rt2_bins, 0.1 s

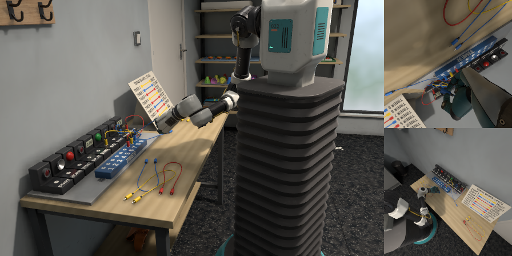R 225 -478 862, -33 -92 -20, 74 -12 -67, 1, tips 18 33 107, 19 54 109, 7 45 63, -11 43 56, -22 42 51. Base. Camera 1054 544 1307, -66 -67 -34, -70 71 -3

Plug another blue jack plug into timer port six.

0 137 126 125 129 113 127 255 128 128 128 128 128 128 128 128 128 128 128 128 128 128 128 128 128 128
